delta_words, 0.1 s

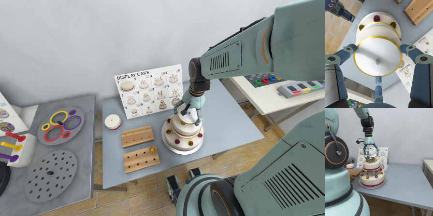R 128 494 314, 0 100 -1, -45 1 89, 109, tips 0 -64 147, 53 30 147, -55 30 147. Base. Camera 746, 0 82 57, 100 0 0

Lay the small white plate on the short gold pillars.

R down 6 close 15t500514501i484489500m517490501 B500500500
